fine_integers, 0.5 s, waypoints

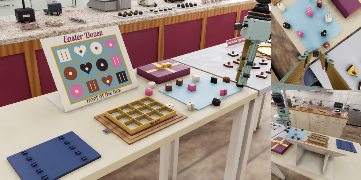R 432 -342 43, 16 -3 -99, -70 -71 -9, 38. Base. Camera 1464 247 503, -56 -71 -42, -78 62 0
43183,-34237,4257,-28693,11785,-2445,3803,0,0,0

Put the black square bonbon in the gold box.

43324,-34219,4256,-28694,11783,-2446,3803,17,9,0
